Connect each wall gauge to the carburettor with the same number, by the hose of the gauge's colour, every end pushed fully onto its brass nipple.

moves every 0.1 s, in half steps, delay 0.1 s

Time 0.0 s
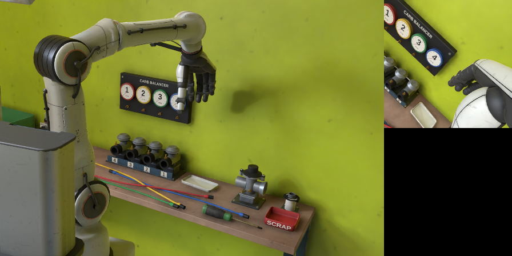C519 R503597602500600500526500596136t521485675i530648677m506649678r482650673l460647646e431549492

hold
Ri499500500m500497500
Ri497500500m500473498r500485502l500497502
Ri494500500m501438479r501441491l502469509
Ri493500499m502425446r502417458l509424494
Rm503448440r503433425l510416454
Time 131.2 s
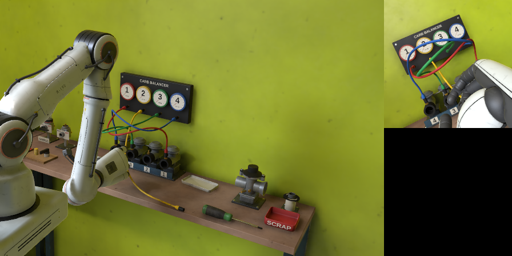C519 R438659613469535588581461544010t524544654i525590657m509561605r486557594l470555584e445551548

R590498441483492475500
R590496441477494474500
R582496443474496476500
R577496446469498476500
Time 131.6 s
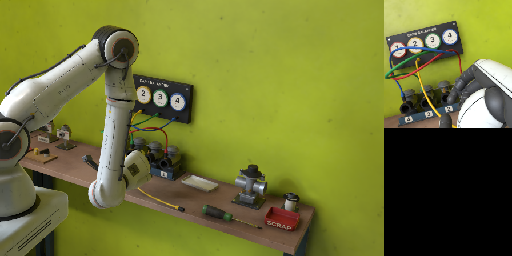C519 R457659600472551581571454554010t524544654i525590657m509561605r486557594l470555584e453541525

R567498452468500478500
R561498458466500479500
R558502460464502480500
R554504465464502480500
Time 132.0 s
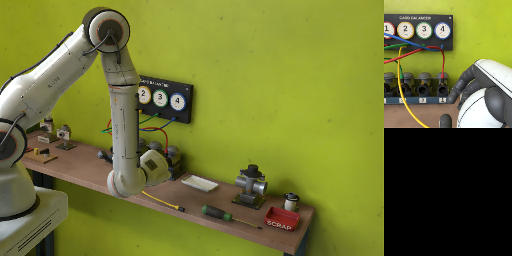C519 R472661589481572567564457564010t524544654i525590657m509561605r486557594l470555584e446529514

R551506469464502482500
R551510472464502482500
R551512476465502481500
R550514479464502482500
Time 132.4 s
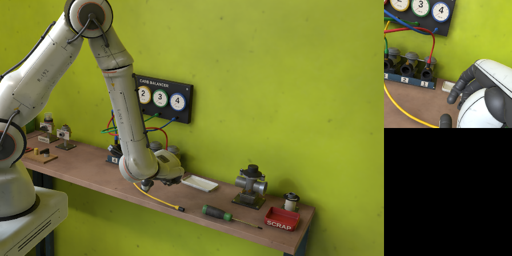C519 R484664581492589546559467573010t524544654i525590657m509561605r486557594l470555584e439523511

R550516482464502482500
R547516485465500484500
R548518487463500485500
R549518489463500485500
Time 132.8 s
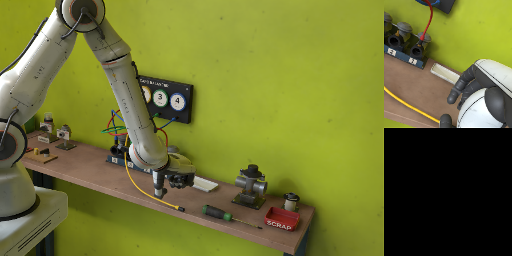C519 R495668577502597524557479580010t524544654i525590657m509561605r486557594l470555584e436522512

R548520490466500486500
R540524492470498490500
R526528496478498495500
R515528498485500495500
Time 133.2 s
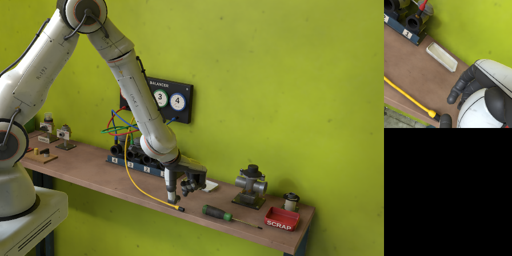C519 R506674573511599498555496584010t524544654i525590657m509561605r486557594l470555584e437524517

R505522497
R502514499
hold
hold
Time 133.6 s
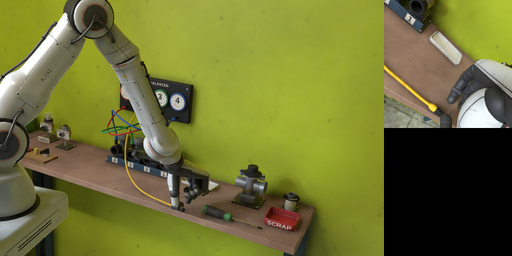C519 R508678572512599493555499584010t524544654i525590657m509561605r486557594l470555584e440526519

R497498499
hold
hold
hold
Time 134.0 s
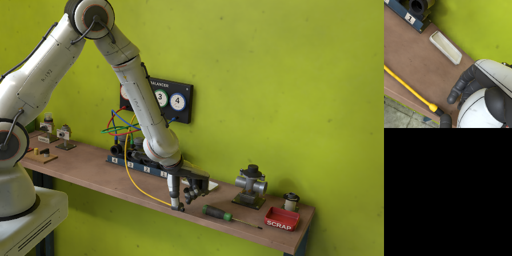C519 R508678573513599493555499584010t524544654i525590657m509561605r486557594l470555584e439526519

hold
R497498499
hold
R497498499
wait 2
R489506505501498502500t500504500i500495500
R480514510
R484518508500498500500t500504500i501494499
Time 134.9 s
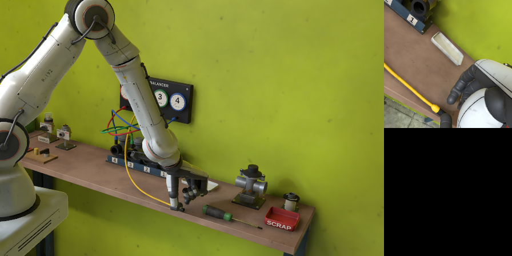C519 R505680574512599494554499584006t524547654i525587657m509561605r486557594l470555584e440527520

R490518503t500503500i501494499
Ri501495500
Rt500503500i500495500
Rt500497500i500495500
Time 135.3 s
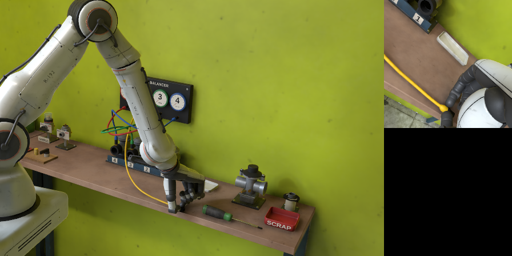C519 R504682574512599494554499584000t524550654i526581657m509561605r486557594l470555584e441528521

R499500498t500497500i500495500
Rt500499500i500499500
Rt501506499i501497498m500500499r500500498l500500499
Rt501510497i501494496m500500496r500500496l501500496
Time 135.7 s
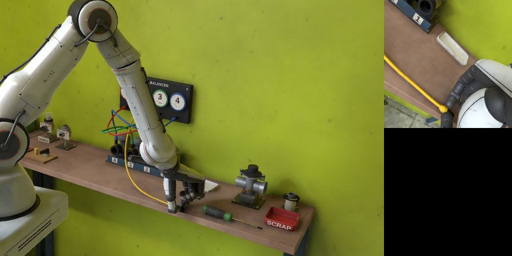C519 R505682574512599494554499584000t525549654i526578657m509561605r486557594l470555584e441528521

Rt501511496i502491495m500500495r500500496l501501496
Rt501512495i502489494m500500495r500500496l501501496
R498490501t503519490i504482489m500500495r500500496l501501496
R498482501t503523488i504479486m500500496r500500496
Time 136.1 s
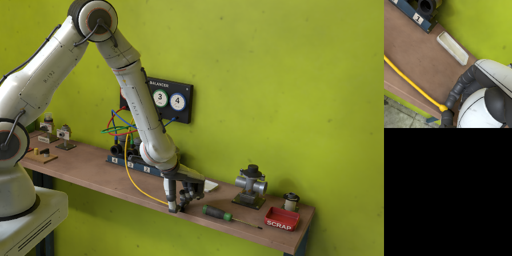C519 R504682574512599494554499584000t525551654i526577656m509562599r486557589l470556579e441528521

R496470500503500501500t503525487i505477486m500500496r500501496l500501497
R491464501505502501500m500500496r500501496l500501497
R483464503512506504500i505477485m500500496r500501496l500501497
R475468508520508506500m500501496r499501496l500501497
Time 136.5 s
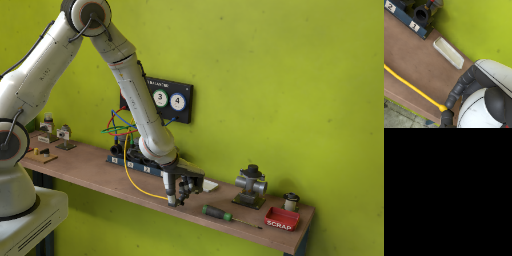C519 R503676575512599497555496584000t524551655i526577657m509562593r486558584l470558575e437525519

R467474511527512509500
R462478514531512512500m500502498r499502498l500501499
R460480515533512513500
R461482517534512514500
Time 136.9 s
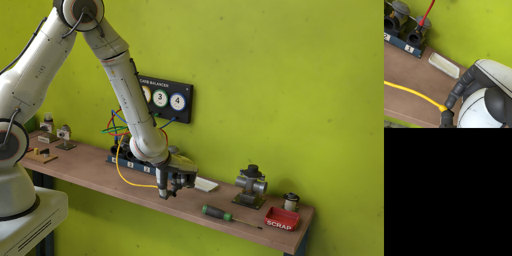C519 R495670579504598519563482576000t524551655i526577657m509564590r485559580l469559573e434522515

R461484521534512517500m500500499r500502499
R462486523534512517500
R464488526533510515500
R467492530533510515500
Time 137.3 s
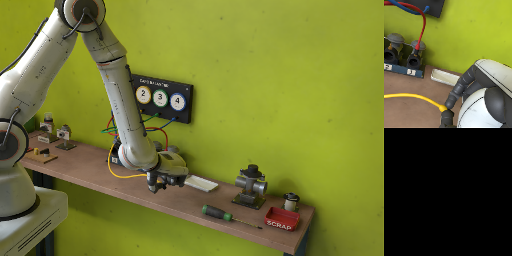C519 R486666586496590543572473564000t524551655i526577657m509564589r486561580l469559573e436523515

R469494533532510518500
R469496538532510518500
R470496539534510517500
R468498540534512517500
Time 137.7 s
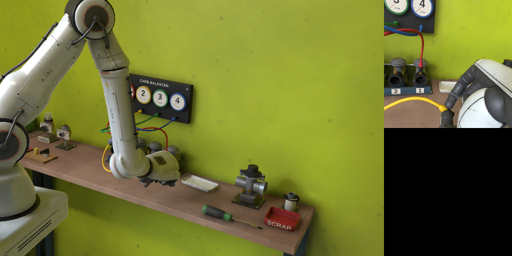C519 R479664595490577563580469551000t524551655i526577657m509564589r486561580l469559573e441528521

R468496540532514518500
R469496542529514517500
R469492542529516517500
R468490540529518517500
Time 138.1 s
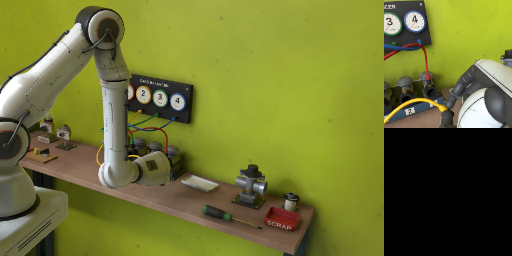C519 R474662603488561578588470537000t524551655i526577657m509564589r486561580l469559573e444534529

R470490539528518516500
R473488540528520516500
R477488540528522516500
R480488540529522513500
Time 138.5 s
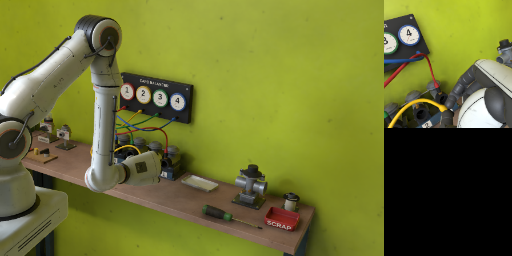C519 R467659614495540591596476516000t524551655i526577657m509564589r486561580l469559573e438542545

R485488542528524511500
R490490541528524511500
R494492541528522511500
R497492542529524508500
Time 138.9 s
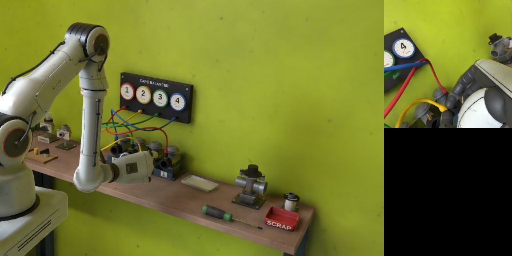C519 R466656623508521597599484495000t524551655i526577657m509564589r486561580l469559573e428549559

R499492540530524507500
R498494539529524508500
R499494538529524508500
R499494538527522507500
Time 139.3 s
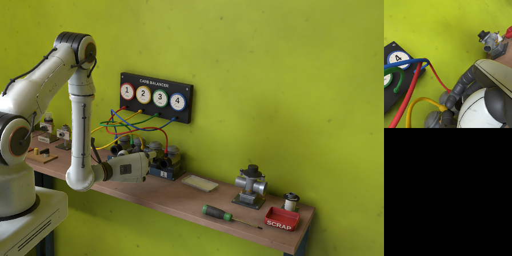C519 R466654631522503597597492478000t524551655i526577657m509564589r486561580l469559573e419556566

R503498536522516505500
R506498536515512505500
R513498537
R517500536503502501500
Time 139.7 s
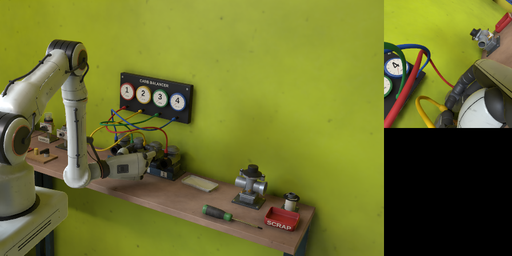C519 R468653640533490594594499467000t524551655i526577657m509564589r486561580l469559573e412563572

R518500526
R509500515
R504498507
hold
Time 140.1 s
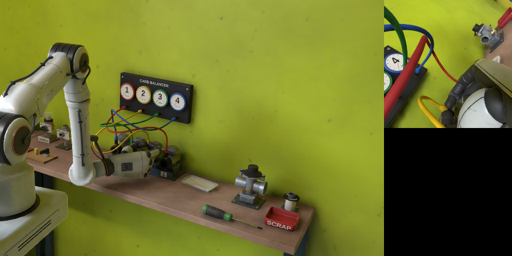C519 R470653645533489594594499466000t524551655i526577657m509564589r486561580l469559573e413565573

R501498497
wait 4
R501498497
hold
hold
R501498497
hold
hold
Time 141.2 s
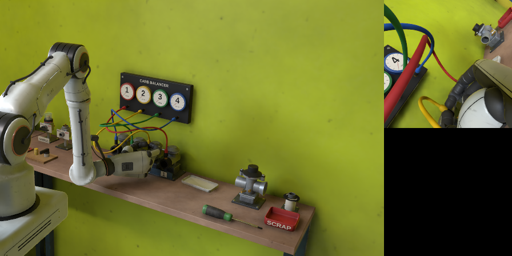C519 R471653644533490594594499466000t524551655i526577657m509564589r486561580l469559573e413564573

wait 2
R501498497497500502500
R499498494487500506500
R496498493481500507500
R496500493
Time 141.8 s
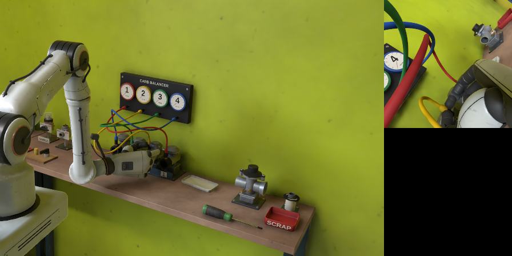C519 R471653644534494594594500466000t524551655i526577657m509564589r486561580l469559573e413562572

R498506497
R499512498
R500510500
R502506499
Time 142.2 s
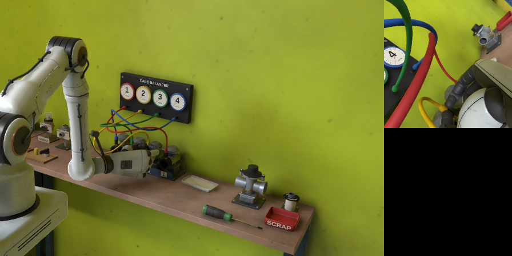C519 R470655644534500594594499466000t524551655i526577657m509564589r486561580l469559573e412561571

R501506497
R499508498
R499508498
R499510498
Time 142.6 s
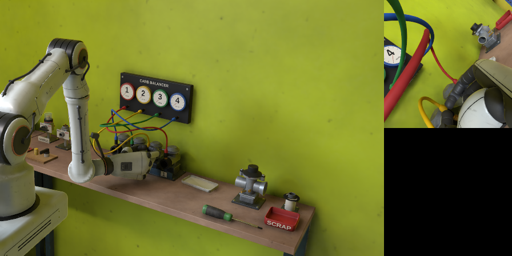C519 R470656644534500594594499466000t524551655i526577657m509564589r486561580l469559573e412562572

R499512498
R499514498
R499514498
R499514498
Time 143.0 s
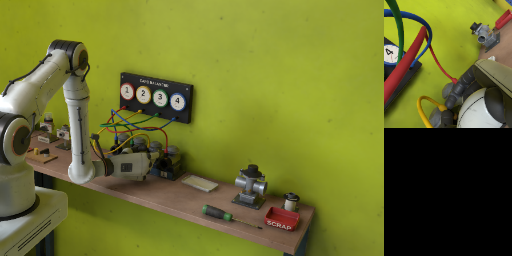C519 R470658644534500594594499466000t525552655i526577657m509564589r486561580l469559573e413563572

R499514498
R499516498
R498518497
R498522497
